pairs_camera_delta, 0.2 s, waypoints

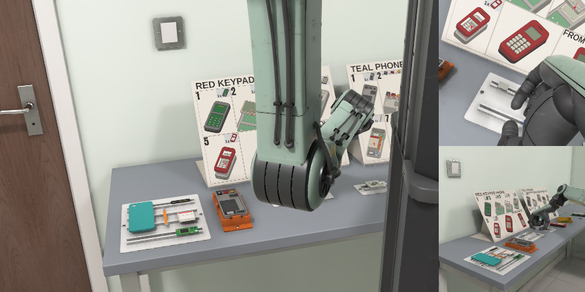R 196 97 1092, -17 93 32, -13 -35 93, 9, tips 22 36 128, 24 77 131, 8 52 89, -13 48 80. Base. Camera 1350, -6 -93 -37

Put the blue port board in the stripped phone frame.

position x=+32 y=-9 z=+15 rotation rx=+0.7 ry=+0.0 rz=-1.5 grip=+1 index index_x=+0 index_y=+0 index_z=+0 middle middle_x=+0 middle_y=+0 middle_z=-1 ring ring_x=+0 ring_y=+0 ring_z=+0 | base forward=+0 left=+0 turn_left=+0.0
